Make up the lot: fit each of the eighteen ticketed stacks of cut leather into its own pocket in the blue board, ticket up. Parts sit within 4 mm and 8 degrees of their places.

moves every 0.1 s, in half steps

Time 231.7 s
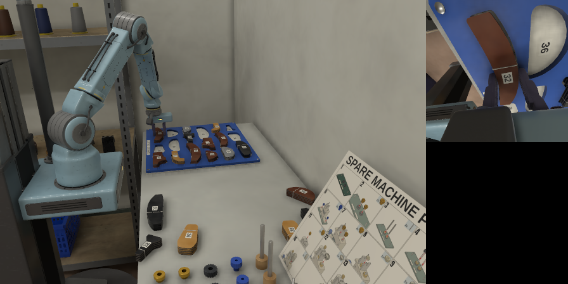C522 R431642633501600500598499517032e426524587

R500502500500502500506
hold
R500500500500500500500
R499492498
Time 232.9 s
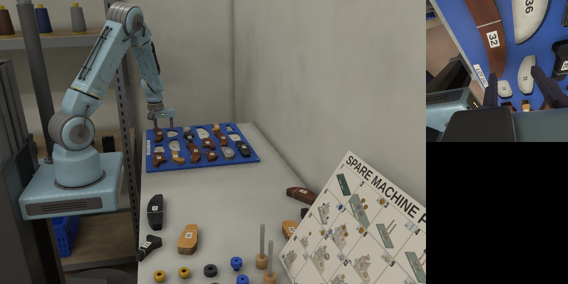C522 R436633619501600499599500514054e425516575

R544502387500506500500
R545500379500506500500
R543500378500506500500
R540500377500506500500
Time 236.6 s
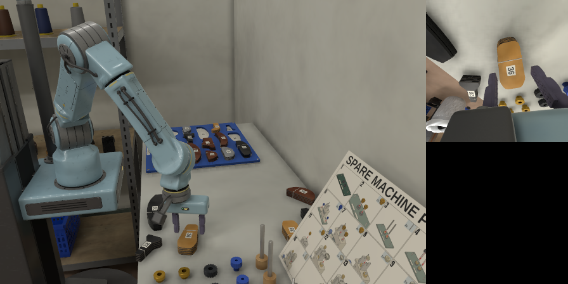C522 R473639449500600500599500486054e424525469

R500518500
R500518500
R500516500
R500512500
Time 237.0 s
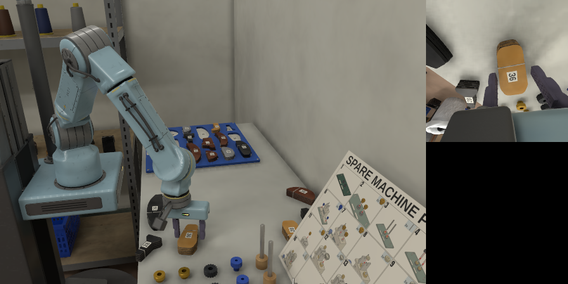C522 R473642449500600500599500486054e426527467

hold
R500502500
R500500500500500500482
hold
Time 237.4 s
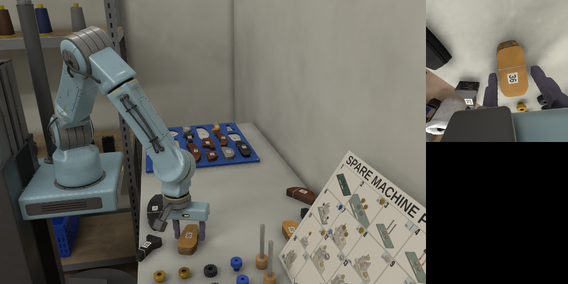C522 R473643449500600500599500486050e426528467

hold
hold
hold
hold
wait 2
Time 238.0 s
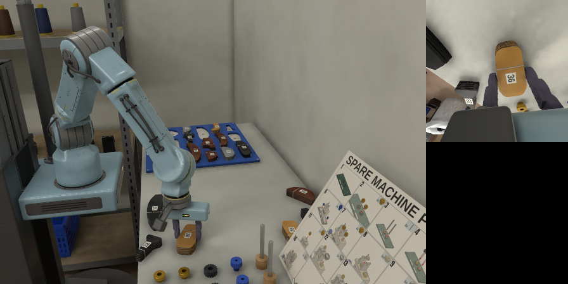C522 R473643449500600500599500486044e426528467

R500488500
R500476500
R500464504500502500500
R503460512500504500500
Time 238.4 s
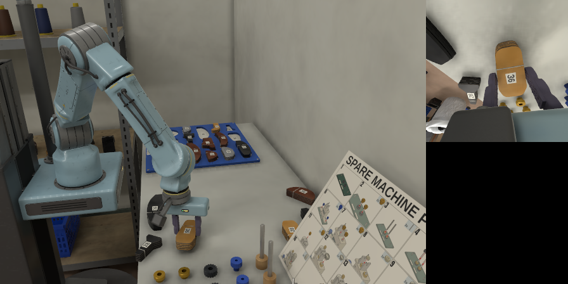C522 R473639449500600500599500486044e424525469

R509458527500512500500
R514462544500520500500
R520474565500530500500
R525484587500540500500
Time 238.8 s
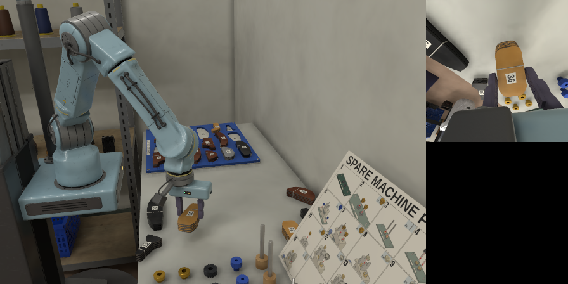C522 R476631458500600500596500471044e424519477

R531494606500548500500
R535498615500552500500
R536500619500556500500
R537500621500556500500
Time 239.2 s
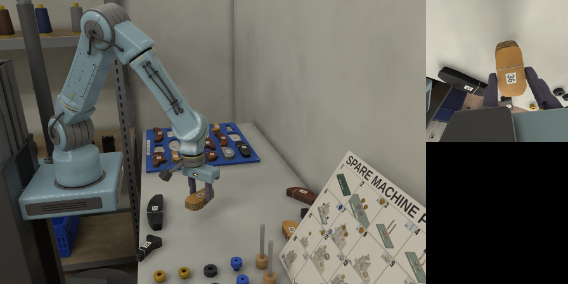C522 R483630483500600500578500437044e433515493

R535500622500554500500
R534500620500554500500
R534500620500556500500
R537498621500556500500
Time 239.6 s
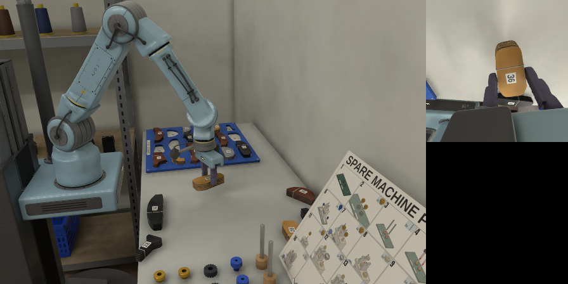C522 R489630506500600500551500414044e440514511

R537500621500556500500
R535500622500556500500
R535500622500556500500
R537498621500556500500
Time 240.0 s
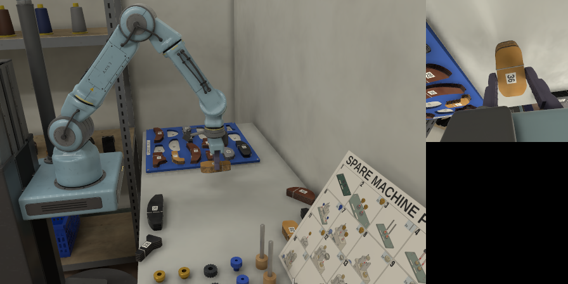C522 R497630535500600499506499400044e446516531

R537500621502556499500
R535500622502556499500
R534500618500556500500
R535500622500556500500
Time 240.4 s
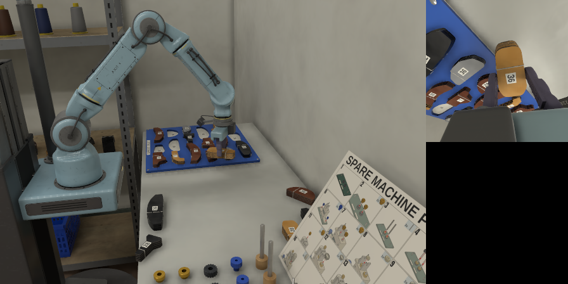C522 R505630561500600500465500407044e448521549

R536500624500556500500
R536500619500556500500
R536500617502554499500
R535500622502556499500
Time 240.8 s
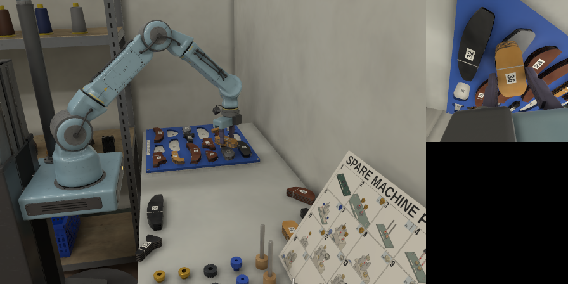C522 R511630585500600499433499426044e450531568

R536500619500556500500
R536500619500554500500
R532502608500548500500
R527502593502542499500
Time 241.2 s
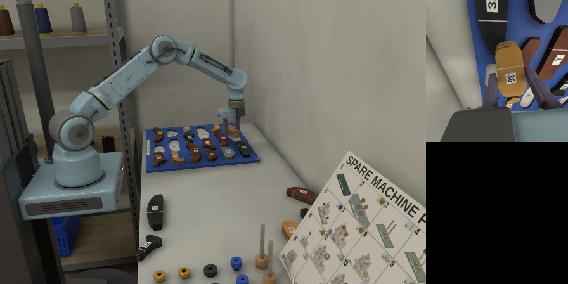C522 R519630613499600499407499462044e451545584

R521506571502534499500
R514508550500524500500
R510510530499514498500
R507512517500508500500
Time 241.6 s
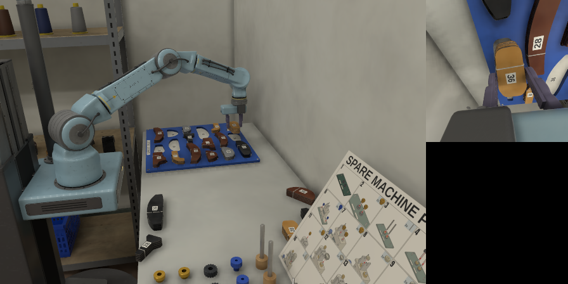C522 R523632626500600499402499481044e453557590

R504516505502504499500
R504518498
R499516498500500500500
R500512500
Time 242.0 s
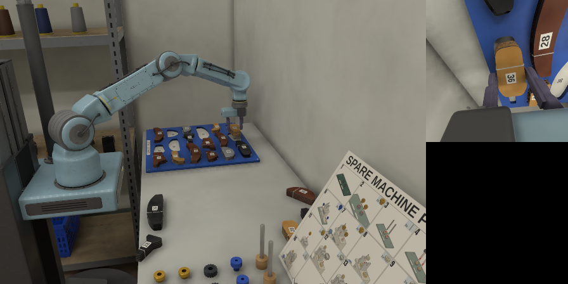C522 R523635626500600500401500483044e454559591

hold
R500504500
hold
hold
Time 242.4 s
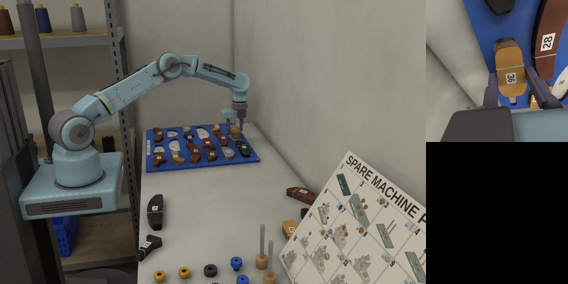C522 R523637626500600500402500483044e454560591

hold
R500506500
R502514499
R502520499
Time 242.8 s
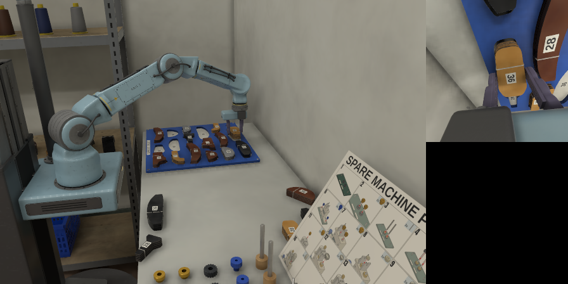C522 R523639626500600500402500483044e455561591

R500520500
R498516501
R500512500
R500508500
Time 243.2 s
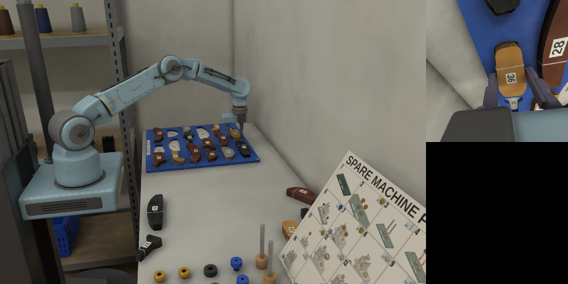C522 R523642626500600500402500483044e455562592

hold
hold
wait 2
R500502500499500498510
R500502500499500498506
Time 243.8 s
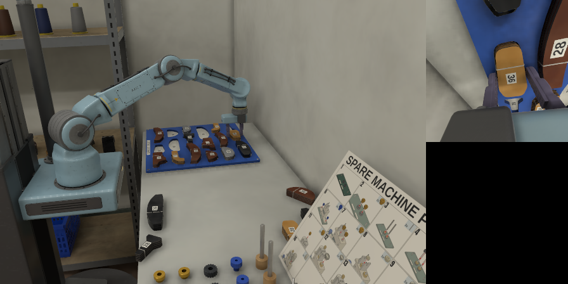C522 R523642626500600500402500483046e455562592

hold
hold
R502494499
R502482499
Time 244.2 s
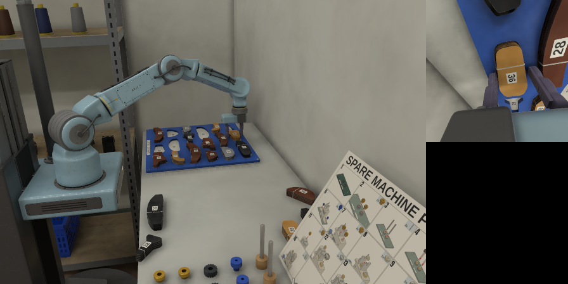C522 R523641626501600499402500483050e455562592

R501470497
R498462496500496500500
R494464485501490502506
R484476467500480500500
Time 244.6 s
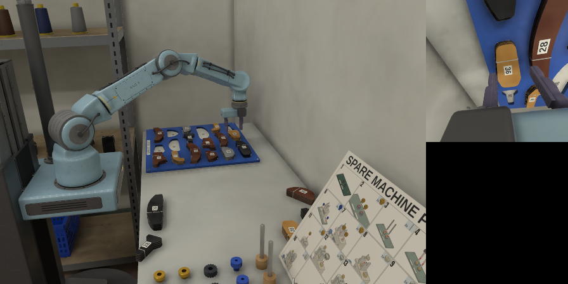C522 R523634624500600500403500478055e454557590

R473488444500468500500
R458494424498456501500
R448498407498444501500e484414440
R440500393500434500500e484412424
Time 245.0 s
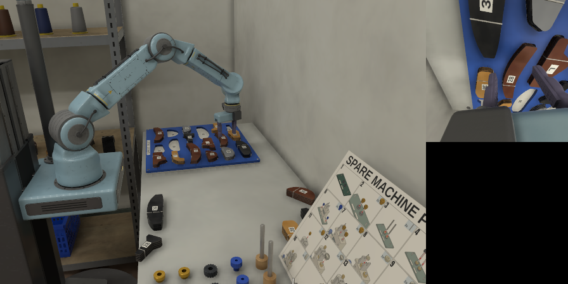C522 R513633606501600500417500444056e450541582

R437500383500430500500e483418418
R437500383498430501500
R436500382499430503500
R435500380499428503500
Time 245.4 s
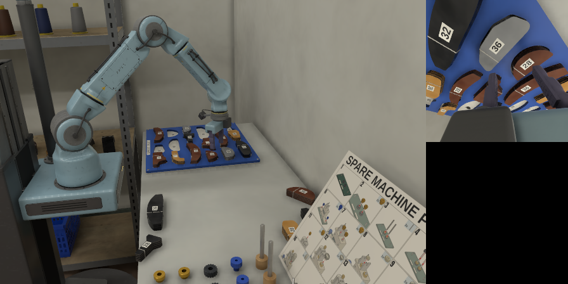C522 R500633581501600500457500410056e447525563

R436500382498428501500
R437500383500430500500
R437500383500430500500
R436500382498430501500
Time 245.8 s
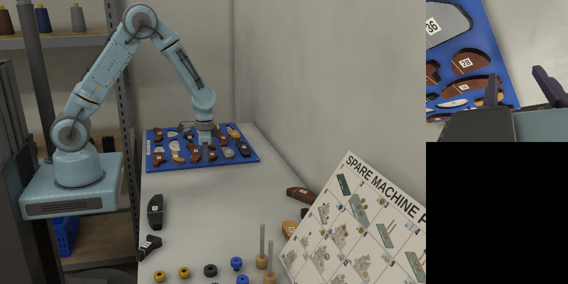C522 R486633555501600500509500400056e443515544

R434500382498428501500
R437500383498428501500
R437500385498430501500
R439500389500432500500
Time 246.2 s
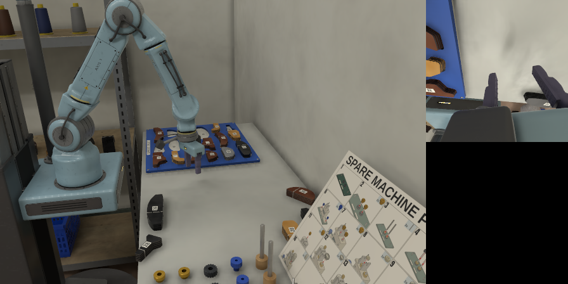C522 R473633530501600500559500419056e437510524

R440500391501434502500
R443500394499436503500
R445500399498438501500
R445500399500440500500
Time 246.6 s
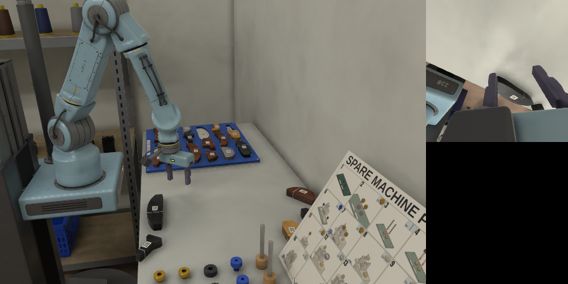C522 R460633507500600500590500455056e428508507

R446500401500442500500
R449500402500442500500
R452502410500446500500
R458504424500456500500
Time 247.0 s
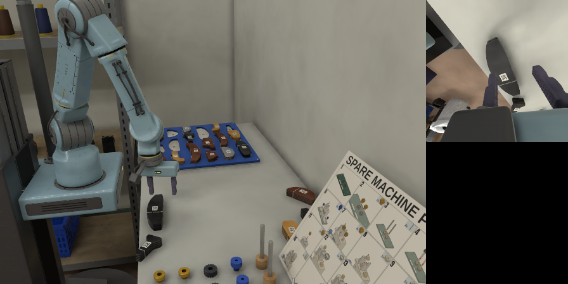C522 R450634487500600501600500496056e417508491

R468506444498466501500
R481508465498476501500
R489510479500486500500
R496512491
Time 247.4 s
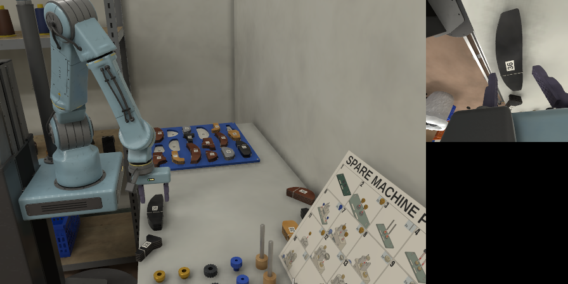C522 R446635480500600500599500511056e413509485

R499516498
R500516500
R500510500
R500504500
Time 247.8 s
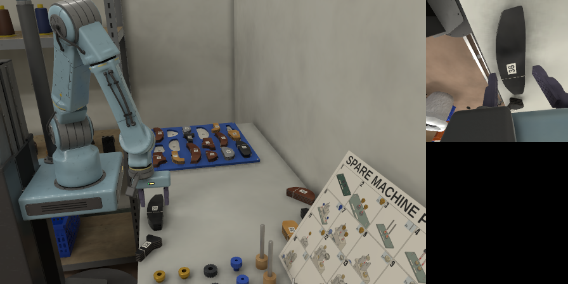C522 R446638480500600500599500511056e416511484

hold
hold
R502506499
R502512499
R502518499
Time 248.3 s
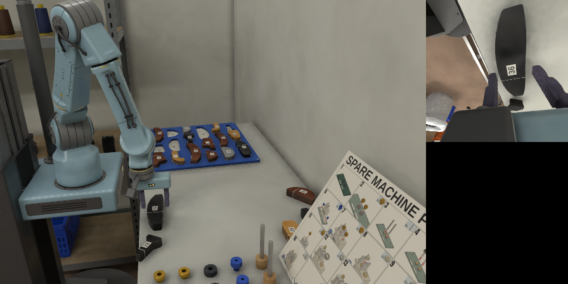C522 R446639480500600500599500511056e417512483

R501520502
R501516502
R500510500
hold
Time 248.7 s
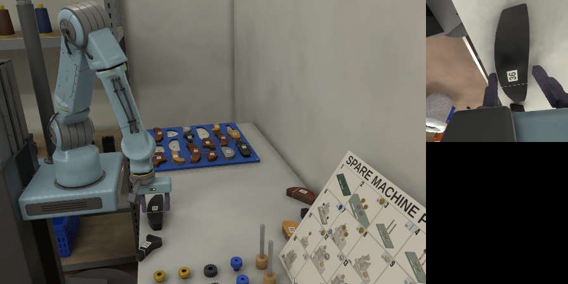C522 R446643480500600500599500511056e421514483

R500502500
hold
R500500500500498500481
hold
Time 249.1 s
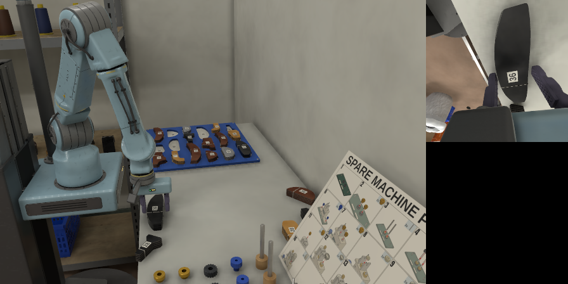C522 R446643480500600500599500512050e422514483

hold
hold
hold
hold
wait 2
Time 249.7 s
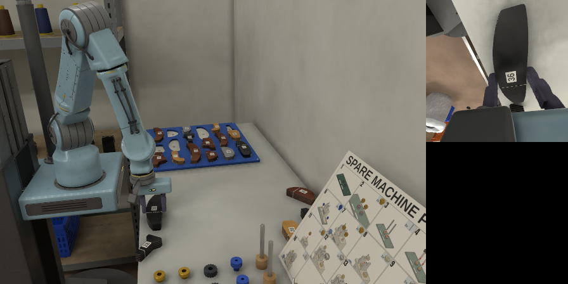C522 R446643480500600500599500512045e422514483

R500488500
R500476500
R502466504500502500500
R504460509500506500500
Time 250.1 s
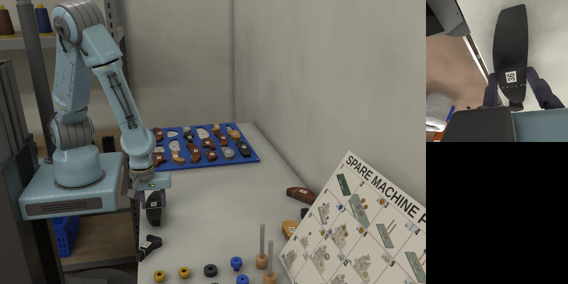C522 R446640480500600500599500512045e417511484

R510458524500514500500
R517464541500524500500
R527474565500536500500
R534484583500546500500
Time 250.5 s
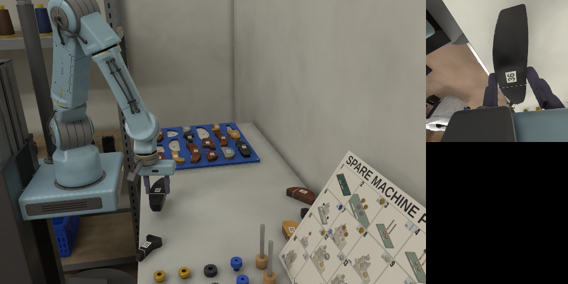C522 R450631489500600500600500494045e414506492

R537492595500552500500
R539498601500556500500
R538500601502556499500
R538500603502558499500
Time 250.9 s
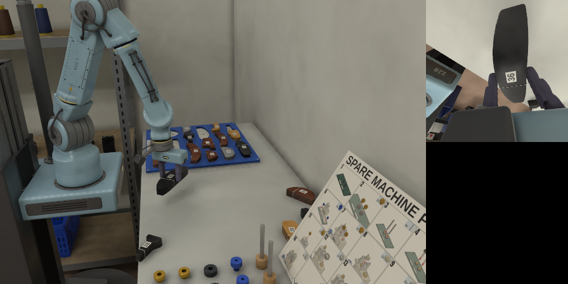C522 R458630510500600500589500455045e423505507

R537500604500558500500
R537500606500558500500
R536500608500558500500
R535500611500560500500
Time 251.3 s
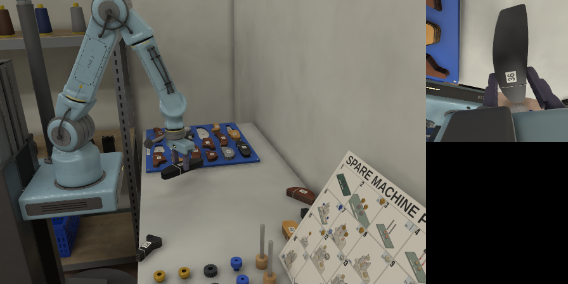C522 R466630533500600500561500421045e430506523

R534500614500562500500
R535500615500564500500
R534500618502564499500
R533500621502566499500
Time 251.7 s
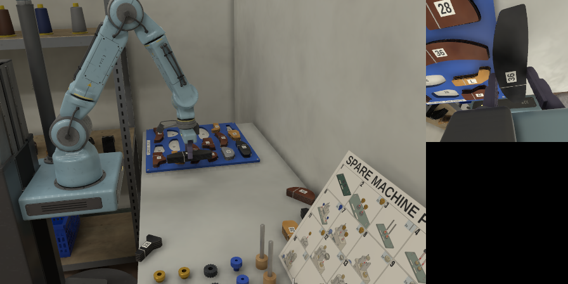C522 R473630558500600500518500402045e434509541

R531500621500566500500
R530500624500566500500e508526583
R528500620500564500500e505528580
R528500620500566500500e501532582
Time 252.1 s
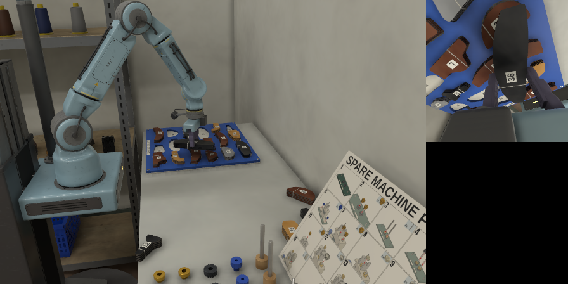C522 R479630584500600499469499405045e435515560

R525500624500566500500
R524500622502566499500
R523500623502566499500
R523500625500566500500
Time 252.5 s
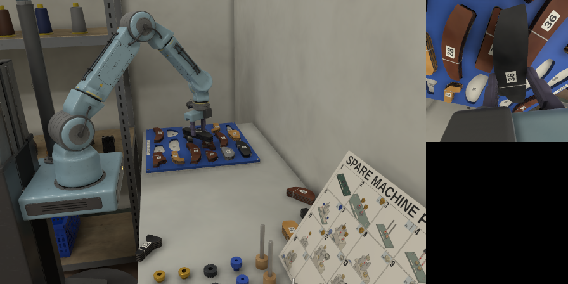C522 R484630611500600500428500431045e434523578

R520500622500564500500
R516502608502556499500
R514502592502548499500
R509506570500538500500
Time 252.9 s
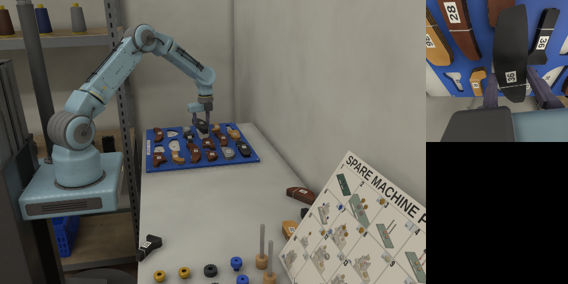C522 R487630635499600500405499468045e432536594

R507508549500526500500
R506510530502516499500
R504512516502510499500
R502516506
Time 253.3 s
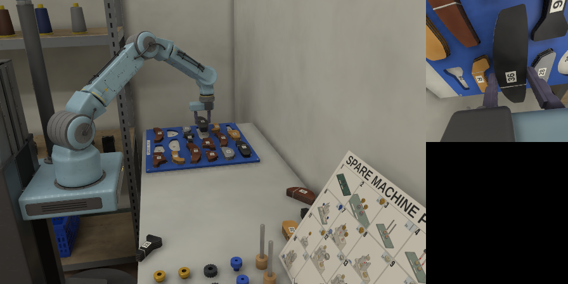C522 R488632643500600500402500482045e432541599

R501520502
R499516498
R499510498
R500506500
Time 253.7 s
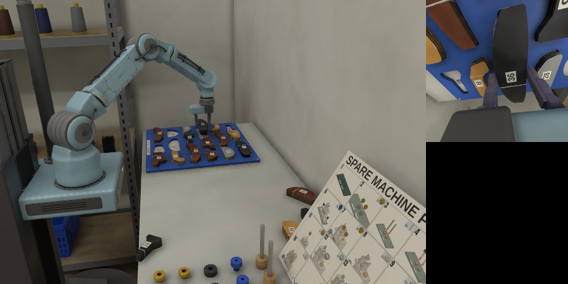C522 R488636643500600500402500482045e433543600

R500504500
hold
hold
hold
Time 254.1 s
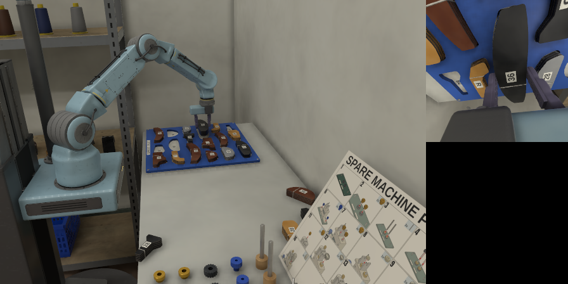C522 R488636643500600500402500482045e433543600

R500506500
R500514500
R500520500
R500522500
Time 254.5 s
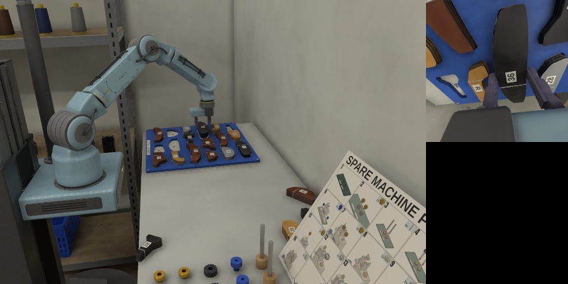C522 R488639643500600500402500482045e434545600

R500518500
R500512500
R500506500
R500504500
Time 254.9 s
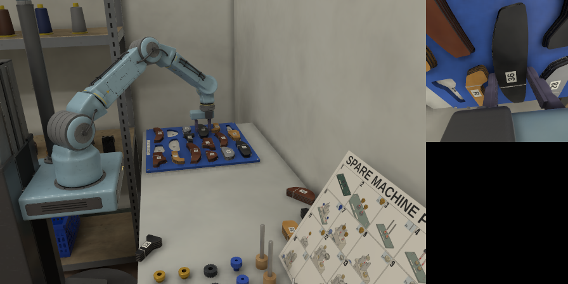C522 R488642643500600500402500482045e434546601

hold
hold
R500500500500502500500
hold
R500500500500500500500
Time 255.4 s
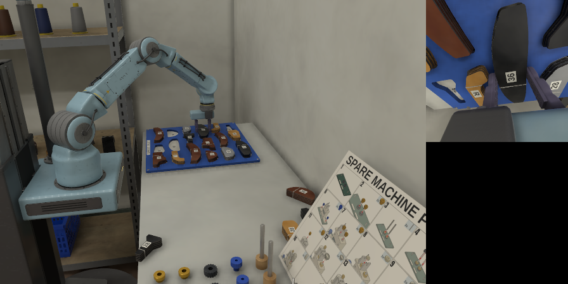C522 R488642643500600500401500483045e434547601

hold
R500500500500500500510
R500500500500500500506
hold
hold
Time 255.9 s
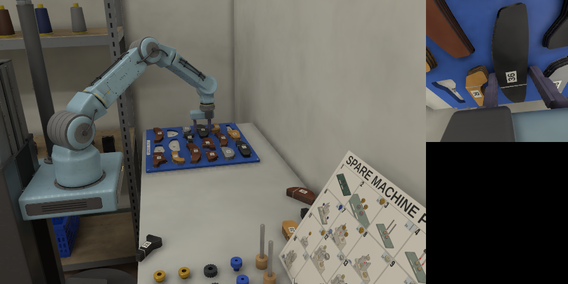C522 R488642643500600500401500483051e434547601

hold
R502488499
R504476498
R503464497
